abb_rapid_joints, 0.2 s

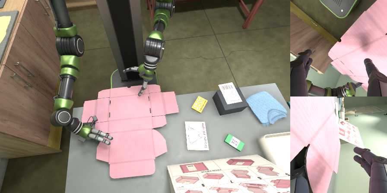R joints 9 18 64 42 -68 -83, 666 -115 67, 49 86 -14, 1 15 99, 75, tips 0 -46 145, 12 45 147, -12 45 147. L joints -18 -20 122 5 -70 -119, 362 25 74, -7 -64 -76, 83 38 -40, 126, tips 0 74 146, 12 -74 147, -12 -74 147. Torso joints 659. Base. Camera 843 67 819, -46 1 -89, 12 99 -5
T_ROB_R: MoveAbsJ [9.1,17.6,64.1,41.7,-67.8,-83.1], vmax, fine, tool0;
T_ROB_R: g_MoveTo 74.8;
T_ROB_R: Set_thumb [0.0,-46.5,145.1];
T_ROB_R: Set_index [11.5,45.4,146.7];
T_ROB_R: Set_middle [-11.5,45.4,146.7];
T_ROB_L: MoveAbsJ [-18.3,-19.8,122.4,5.1,-70.4,-119.1], vmax, fine, tool0;
T_ROB_L: g_MoveTo 126.1;
T_ROB_L: Set_thumb [0.0,74.4,145.7];
T_ROB_L: Set_index [11.5,-74.1,146.5];
T_ROB_L: Set_middle [-11.5,-74.1,146.5];
Set_torso [659.1];
Set_base [0.0,0.0,0.0];

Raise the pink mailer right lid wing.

T_ROB_R: MoveAbsJ [9.1,17.5,64.3,41.7,-67.9,-83.2], vmax, fine, tool0;
T_ROB_R: Set_thumb [0.0,-46.1,145.0];
T_ROB_R: Set_index [11.5,45.8,146.7];
T_ROB_R: Set_middle [-11.5,45.8,146.7];
T_ROB_L: MoveAbsJ [-19.7,-12.8,116.3,4.3,-71.0,-117.6], vmax, fine, tool0;
T_ROB_L: Set_thumb [0.0,75.5,145.7];
